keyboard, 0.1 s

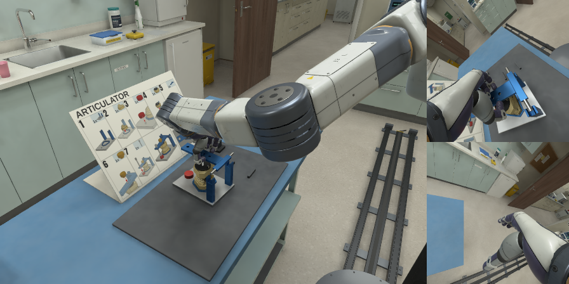R 386 93 1134, 0 100 0, -38 0 92, 96, tips 15 -12 123, 21 106 124, 4 106 125, -13 107 122, -28 104 102. L -21 511 706, 0 100 1, -56 1 -83, 17, tips 17 -25 107, 17 -69 107, 6 -45 62, -10 -43 56, -22 -42 51. Base. Camera 630, 0 54 84, 100 0 0

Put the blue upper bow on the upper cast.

L> a1 f2 s1 e1 x15
